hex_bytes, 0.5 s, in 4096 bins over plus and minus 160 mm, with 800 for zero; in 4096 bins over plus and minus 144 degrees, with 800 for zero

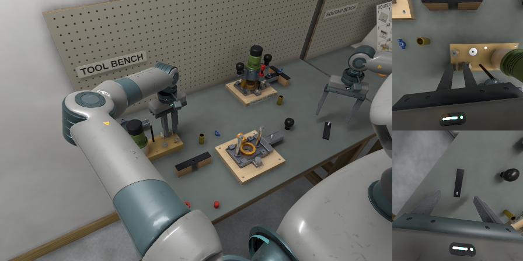R 562 698 774, 0 100 0, -90 1 43, 104. L -98 716 697, 0 100 0, -80 0 -60, 28. Base. Camera 761, 0 71 70, 100 0 0

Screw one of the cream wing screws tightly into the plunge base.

8008008008008008002F88078047FF800800800F4A8007FF7FF
